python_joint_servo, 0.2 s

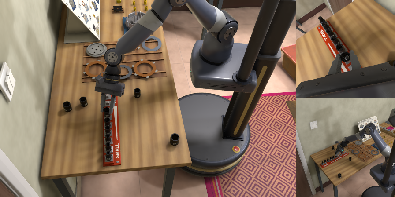R joints -34 51 74 50 37 94, 526 430 72, 9 62 -78, 99 -12 1, 26. Torso joints 511. Base. Camera 280 1109 1045, 7 -61 -79, -99 -12 1
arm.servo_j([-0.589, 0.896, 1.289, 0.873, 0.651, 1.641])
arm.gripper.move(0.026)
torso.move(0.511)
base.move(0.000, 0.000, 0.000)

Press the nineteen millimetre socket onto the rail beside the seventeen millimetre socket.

arm.servo_j([-0.590, 0.916, 1.286, 0.886, 0.642, 1.625])
arm.gripper.move(0.001)
